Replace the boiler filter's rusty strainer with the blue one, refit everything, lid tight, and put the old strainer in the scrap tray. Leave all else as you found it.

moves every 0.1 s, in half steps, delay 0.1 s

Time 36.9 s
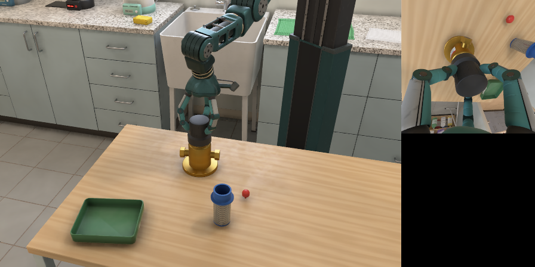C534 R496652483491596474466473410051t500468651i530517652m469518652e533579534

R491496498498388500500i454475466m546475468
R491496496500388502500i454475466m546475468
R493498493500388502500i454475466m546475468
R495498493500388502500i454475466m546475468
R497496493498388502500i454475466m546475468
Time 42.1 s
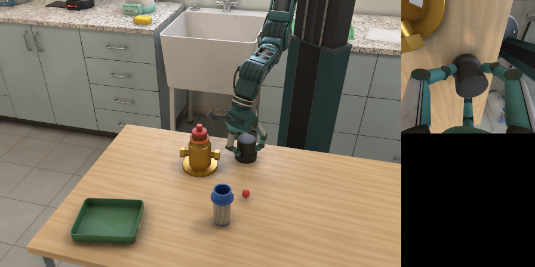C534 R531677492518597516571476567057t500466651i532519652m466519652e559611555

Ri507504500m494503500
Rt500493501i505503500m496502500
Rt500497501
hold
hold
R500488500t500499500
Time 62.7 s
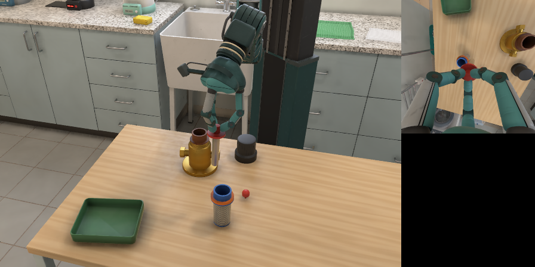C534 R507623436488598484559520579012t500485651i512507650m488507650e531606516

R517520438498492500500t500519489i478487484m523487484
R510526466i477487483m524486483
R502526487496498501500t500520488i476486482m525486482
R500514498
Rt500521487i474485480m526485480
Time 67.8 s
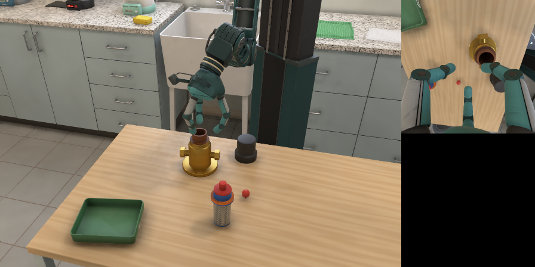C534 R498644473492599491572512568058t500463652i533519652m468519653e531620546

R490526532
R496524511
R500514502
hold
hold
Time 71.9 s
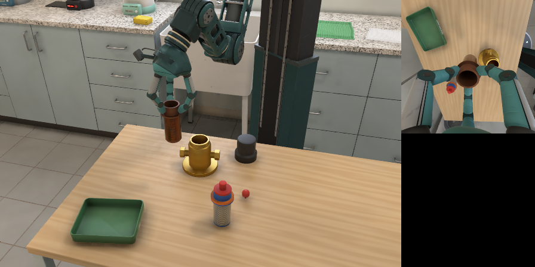C534 R476623461494600495578508562036t500473651i523513651m478513651e517609524

R428474422500506498500
R428474420500506500500
R426474420500506500500
R429476424498506500500
R436478431498504500500
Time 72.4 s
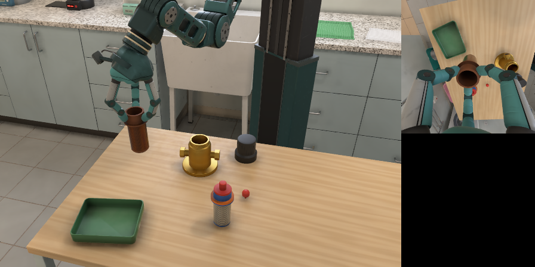C534 R457616440495600497581506558036t500473651i523513651m478513651e504589507

R446482439498504500500
R464496460
R484512479
hold
R500504498
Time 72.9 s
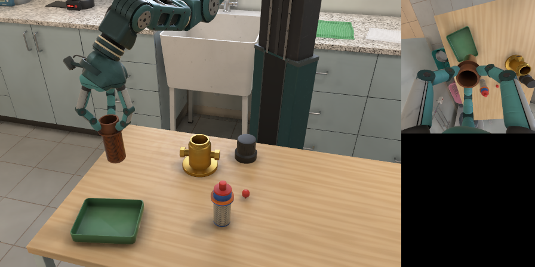C534 R446614429496600497583506556036t500473651i523513651m478513651e496568498

hold
hold
R500502500
R500508500e500504498
R500520500e500518498
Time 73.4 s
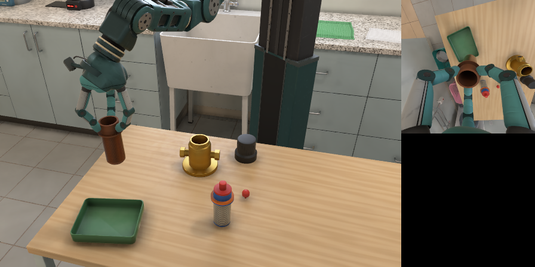C534 R446615429495600496583506556036t500473651i523513651m478513651e496568498

R500534500e500532498
R500546500e500540500
R500546500e500538500
R500538500e500534500
R500532500e500532498
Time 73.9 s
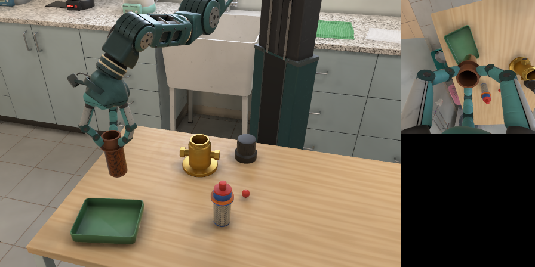C534 R446624429495600496583506556036t500473651i523513651m478513651e497576498

R500532500e500534498
R500536502e500538498
R500536500e500536498
R500536500e500536498
R500534500e500536498
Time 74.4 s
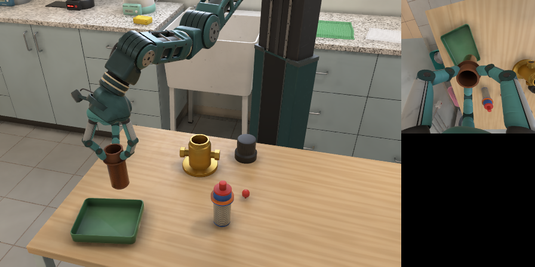C534 R446635429495600496583506556036t500473651i523513651m478513651e497586498

R500536502e500538500
R500532502e500534498
R500532500e500532498
R500534500e500534498
R500534500m544476461e500534498
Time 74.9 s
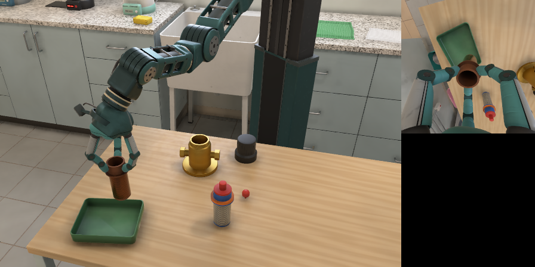C534 R446644429495600496583506556036t500473651i523513651m478513651e497595498

R500530500m544476461e500534498
R500520500m544476461e500532498
Rm544476462e500518498
Rm544476462
Rm544476461
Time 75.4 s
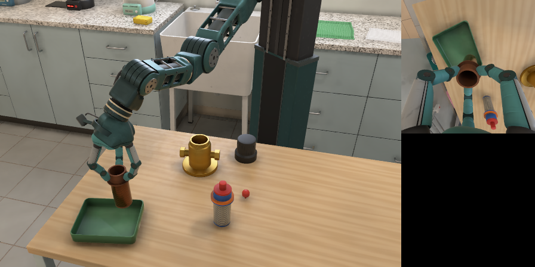C534 R446650429495600496583506556036t500473651i523513651m478513651e496603498

Rm544476461
Rm544476461
R500506500i455475460m544476462
R502522502501500504500m544476462
R504536501499500506500m544476462
R506544499m545476461
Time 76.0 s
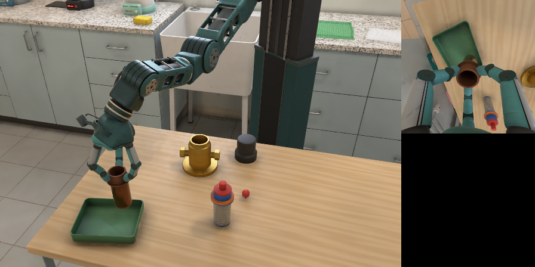C534 R446651429494600496583507556036t500473651i523513651m478513651e497604498

R502544500m545476462
R500536500m545476462
R500524502m545476462
R500510500m545476462
Rm545476462
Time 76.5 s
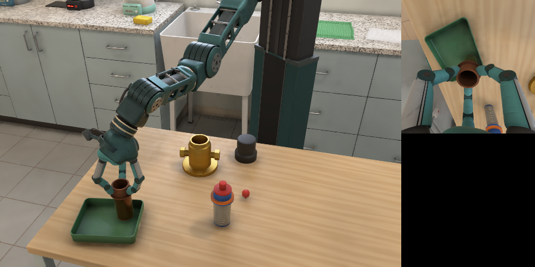C534 R447661429492600496582509556036t500473651i523513651m478513651e498608499

Rm545476462
Rm545476462
Rt500528485i465480476m535482477
Rt500509497i488493496m512494496
R500504500t500499500i500500501m500500501
Rt500499500i501500500m499500500
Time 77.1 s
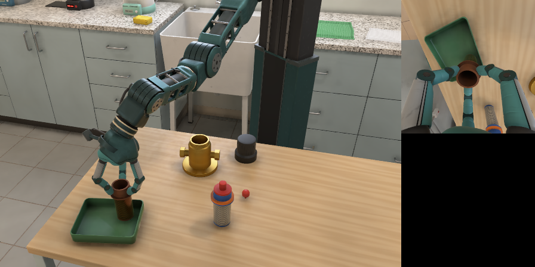C534 R447661429492600495582509556038t500472651i524514651m477513652e498607499

Rt500499500i501501500m499501500
Rt500499499i501501499m499501499
Rt500494500i505503500m494504500
Rt500492500i507504500m492505500
Rt500494501m491505501
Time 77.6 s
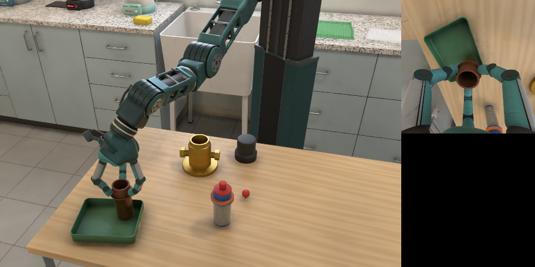C534 R447662429493600496582509556047t500467651i528516652m473516651e498607499

Ri503502501
Rm499501501
hold
R500498500
hold
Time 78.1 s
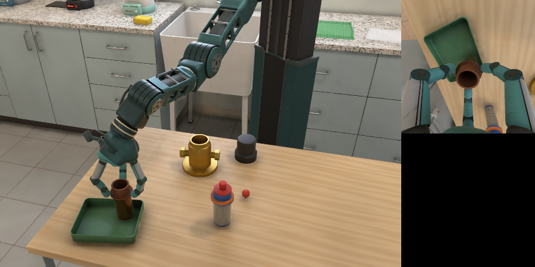C534 R447662429492600496582509556059t500463652i532519653m467519653e498608499

hold
hold
hold
R500492500
R500480502e500484500
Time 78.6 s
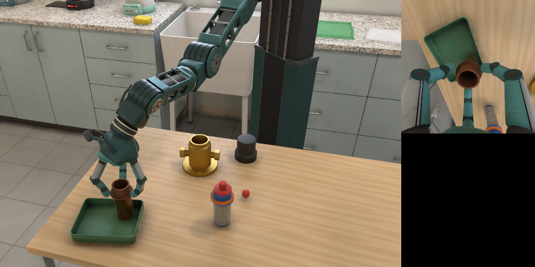C534 R447661429492600496582509556058t500463652i532519653m467519653e498607499

R500466502e500466500
R500456500e500456500
R500450502e500458500
R500450500e500458500
R500456500e500460500
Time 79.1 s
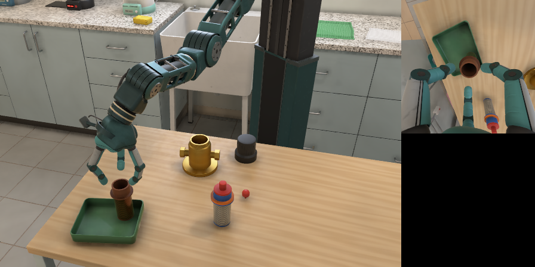C534 R447652429492600496582509556058t500463652i532519653m467519653e498599499

R500462500e502462500
R500462500e502460500
R500460500e502458500
R500460500e502458500
R500460500e502460500
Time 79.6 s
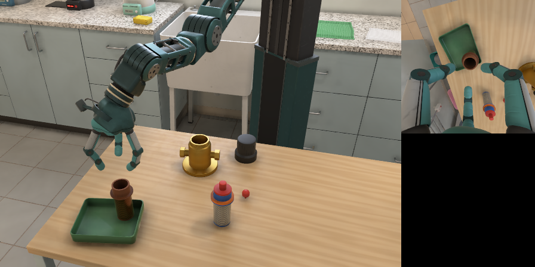C534 R447639429492600496582509556058t500463652i532519653m467519653e498589499

R500458500e500460500
R500460500e500460500
R500462500e502460500
R500466500e502460500
R500476500e502464500
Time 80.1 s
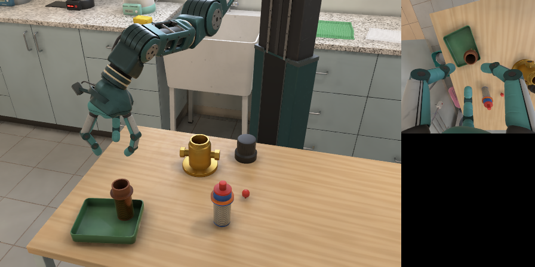C534 R447629429492600496582509556058t500463652i532519653m467519653e498578499

Re502480500
hold
hold
hold
hold
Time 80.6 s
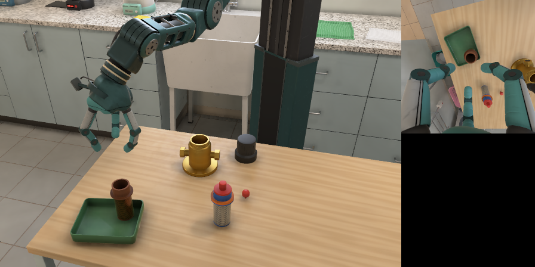C534 R447627429492600496583509556058t500463652i532519653m467519653e498573499

R508488500
R520482500500496500500
R550498497502492500500
R576516494502486498500
R594528492504484497500
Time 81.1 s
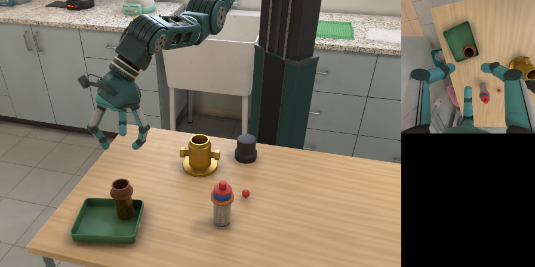C534 R454626428493600496580508559058t500463652i532519653m467519653e501577499

R599530494504482497500
R600530493502482498500
R600530493502482498500
R600530493504482497500
R600530493503482495500
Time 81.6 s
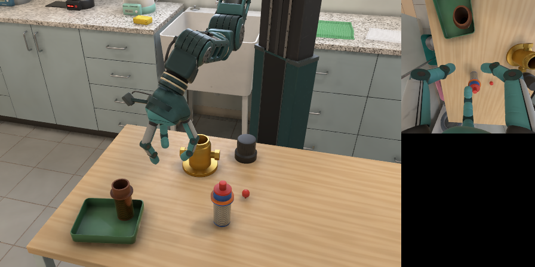C534 R481634426495600497569506572058t500463652i532519653m467519653e514590502

R600530491501482496500
R598530492502482498500
R586532492502486498500
R566536496502488498500
R538536497
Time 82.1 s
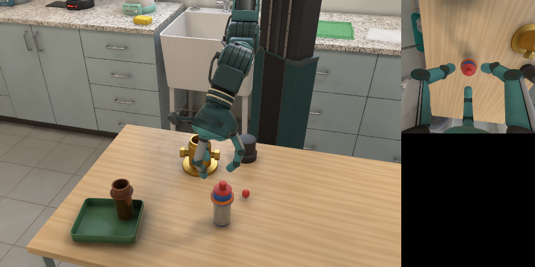C534 R506642424498600498558503582058t500463652i532519653m467519653e526595504

R516532499500496498500
R504520499
hold
hold
hold
hold
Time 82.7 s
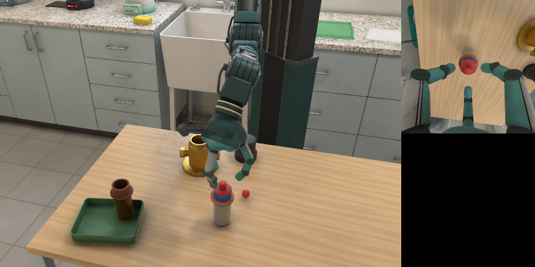C534 R510648424499600498555502583058t500463652i532519653m467519653e529596505

hold
R498498500
hold
hold
hold
R500516502
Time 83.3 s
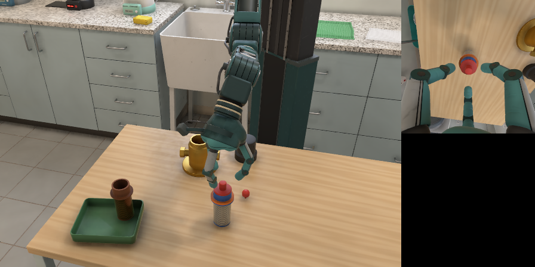C534 R509648424499600498555502583058t500463652i532519653m467519653e528596505

R502532502
R502544502
R500544500
R500540500
R500532500500500500500
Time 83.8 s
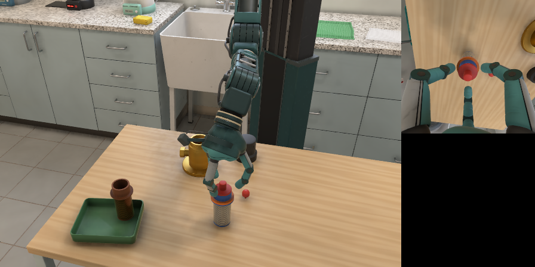C534 R510655424499600498555502583058t500463652i532519653m467519653e529597505

R500518500
hold
hold
Rt500502501i497499500m503498500
Rt500508500i493496500m507496500
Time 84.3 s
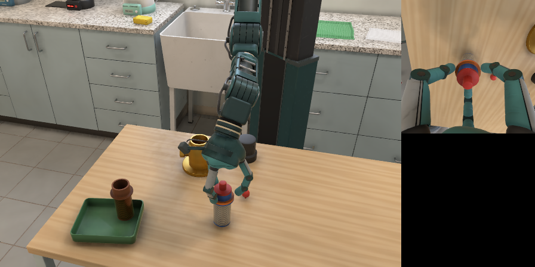C534 R510660424499600498555502583058t500463652i532519653m467519653e528596505

Rt500506500i496498500m504498500
Rt500512497i485491495m515491495
Rt500502500i498499500m502499500
Rt500501501i497498501
Rt500516494i482490492m519489491
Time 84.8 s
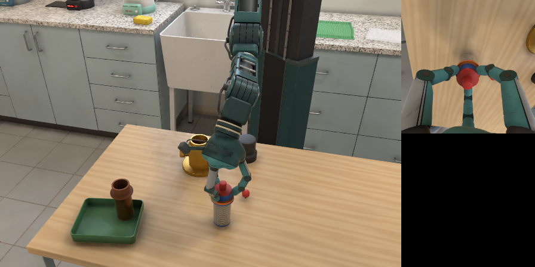C534 R510660424499600499555502583041t500470652i524514652m475515652e528596505

Rt500532483i463479474m538478474
R500498500t500536478i459476466m542475466
R500480500t500529484i466480476m536479475
R500458500t500530483i465480475m537478473
R500436502t500532482i463479472m539477470
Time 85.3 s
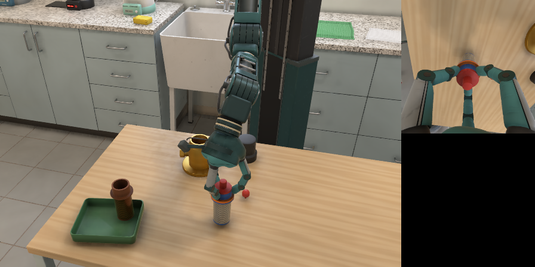C534 R510658424499600499555502583037t500473651i522513651m476514651e529597505

R498424511500502500500t500533481i462478471m540476469
R491432536500506500500i462478470m541476468
R484448564502508500500
R479462583502510500500
R477464594500512500500
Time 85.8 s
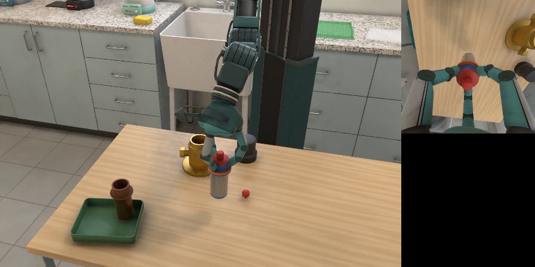C534 R507642434499600498559502581036t500473651i522513651m476514651e528601510

R476466598502514500500
R478466598502514500500
R476468598502512500500
R476470598502512500500
R474468599502514500500
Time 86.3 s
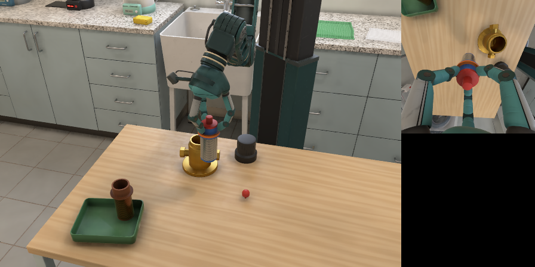C534 R502634457499600498567502574036t500473651i522513651m476514651e527612525

R475470596502514500500
R479480583502512500500i462478471m540476469
R484496566502508500500
R489512539
R495520517502502502500
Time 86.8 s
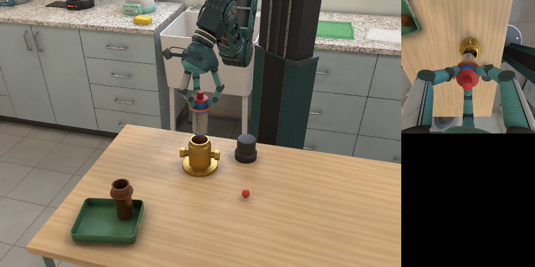C534 R496629481499600498575502566036t500473651i522513651m476514651e526617537

R499516504
R500506500
hold
Ri462479471m540475469
R500500500m540475469
R498512502498500498500m540475469
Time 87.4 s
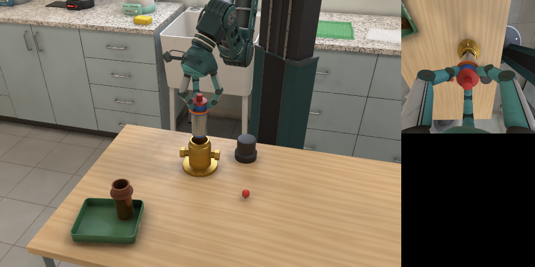C534 R496631482498600499575502566036t500473651i522513651m476514651e527618540

R499522504495500497500m540475469
R499524504m540475469
R500524502i462479471m540475469
R500530500498500500500i462479471m540475469
R500540500i462479471m540475469
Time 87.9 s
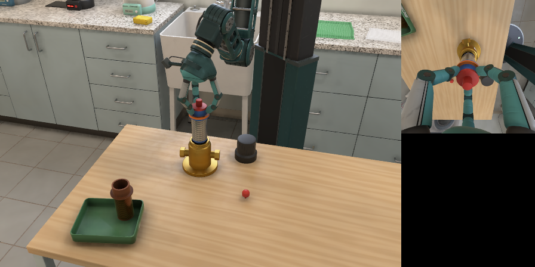C534 R495637483500600497575502566036t500473651i522513651m476514651e528620544

R500548500i462479471m540475469
R500554502i462479471m540475469
R500554502i462479471m540475469
R500550500i462479471m540475469
R500538500i462479471m539475469
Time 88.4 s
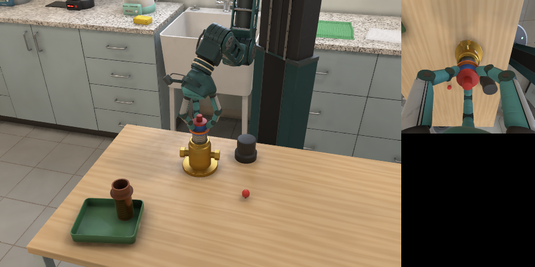C534 R495650483500600497575502566036t500473651i522513651m476514651e530622551

R500528500i462479471m539475469
R500524500i462479471m539475469
R500520502i462479471m540475469
R500516502t500533480i461479471m540474468
R500516502t500535479i461478470m541474466
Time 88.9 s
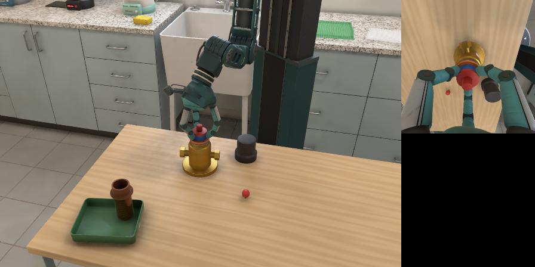C534 R495657482499600496575504566036t500473651i522512650m476514651e531622554

Ri461478470m541474466
Rt500536478i459478468m542473464
Rt500529485i467482478m535478476
R500510502t500510496i487493495m513491495
R500504502t500499500i500500501m500500501
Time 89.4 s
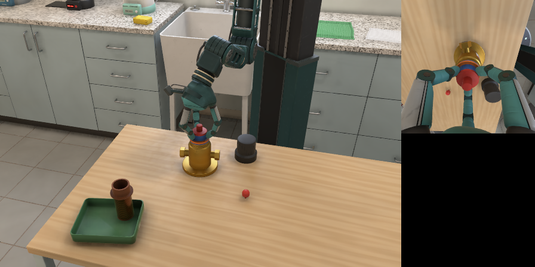C534 R495657482499600495575504566036t500473651i522513650m476514651e531622554

R500502502t500499500i501500500m499500500
R500498500t500499500i501501500m499501500
R500480502t500499500i501501500m499501500
R500458500502500500500t500495500i506503500m496502500
R499444492504500497500t500486500i513508500m489506500
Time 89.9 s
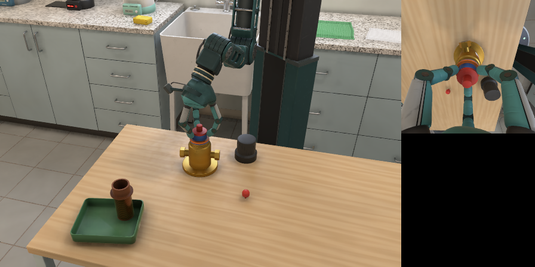C534 R495654483500600496575503566043t500470651i524514651m473515652e531622554

R494442479509500492500t500487501i513508501m488507500
R487458454517498484500m492505500
R481478432524496477500
R478488427526496475500
R481492434522498477500
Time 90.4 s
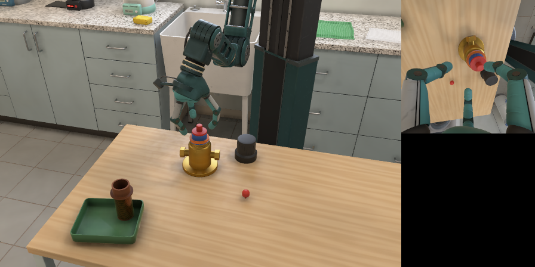C534 R493643474510599508574487566070t500456652i538522652m462522652e523616534

R488498456515498485500
R494506477508498490500
R499508492
R500504500500500500500
hold
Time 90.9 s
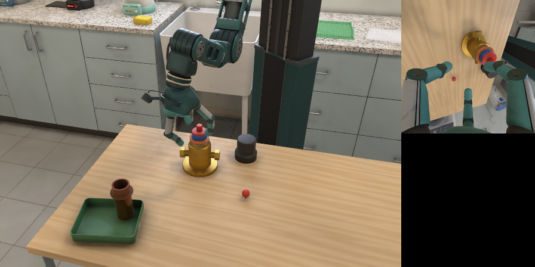C534 R491643464523595521570469565071t500456652i538522652m462522652e515606520

hold
hold
hold
B497500500
B486500500
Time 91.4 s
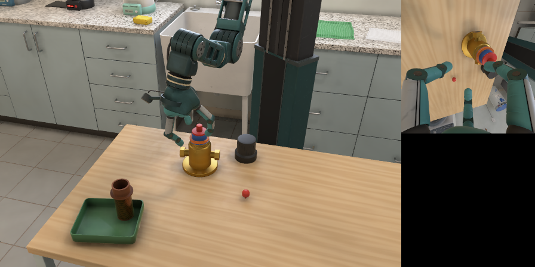C534 R491644464522595521570469565071t500456652i538522652m462522652e515606520

B472500500
B458500500
R511492506 B448500500
B441500500
B439500500
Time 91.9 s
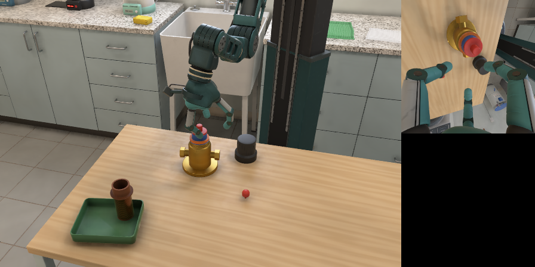C534 R507644475523595521570469565071t500456652i538522652m462522652e529606529

B441500500
B447500500
B458500500
B471500500
B485500500
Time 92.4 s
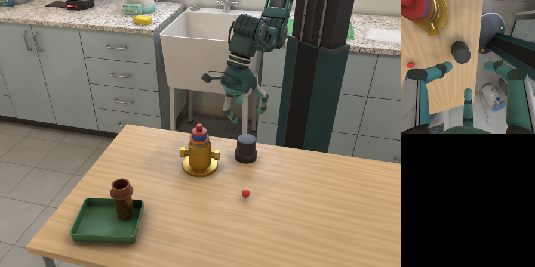C534 R530643492522595521570470565071t500456652i538522652m462522652e553606546

hold
hold
hold
hold
hold
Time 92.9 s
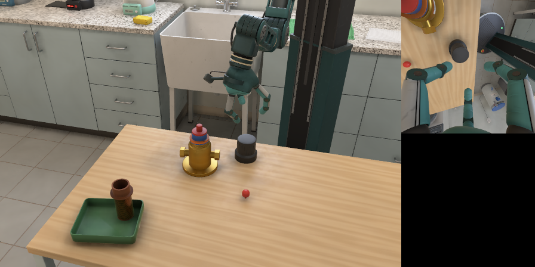C534 R530644492523595521570469565071t500456652i538522652m462522652e556606548

R505516503
R500540502
R498566500
R498580498
R500584500
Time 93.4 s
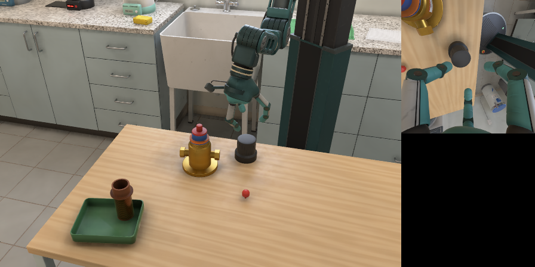C534 R531654492523595521570469565071t500456652i538522652m462522652e556607550

R502578502
R502566502
R500556500
R498546500
R498538500
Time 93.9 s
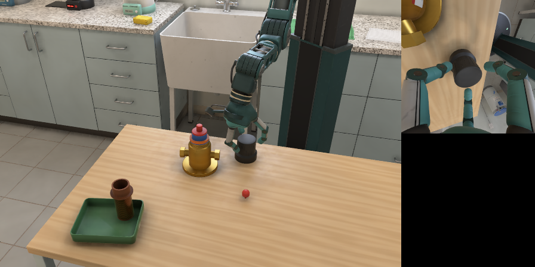C534 R531671492523595521570469565071t500456652i538522652m462522652e557609552

R500522500
hold
hold
hold
Rt500503500i498499500m502499500
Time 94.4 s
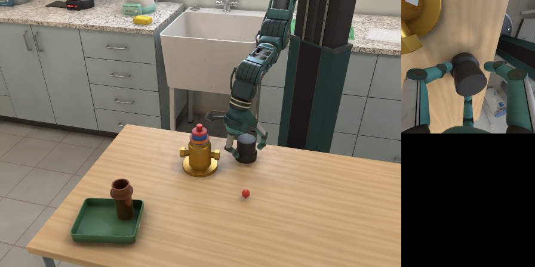C534 R531676493522595521570469565071t500456652i538522652m462522652e557609552

Rt500508500i493496500m507496500
Rt500505500i496498500m504498500
Rt500511497i485492496m514492496
Rt500502500i499499500m501500500
Ri499499500m501500500
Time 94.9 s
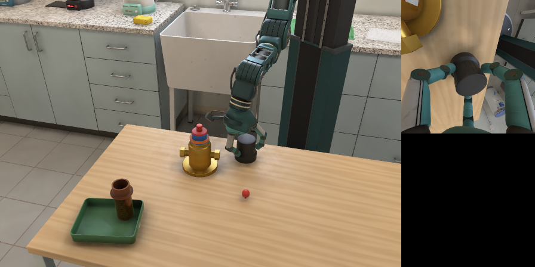C534 R531676492522595521570469565057t500463652i532518652m468519652e557609552

Rt500518495i478487492m522488492
Rt500534485i460477476m541477476
R500496500t500542476i452472462m549472463
R500482500t500540477i453473463
R500460500i453473464
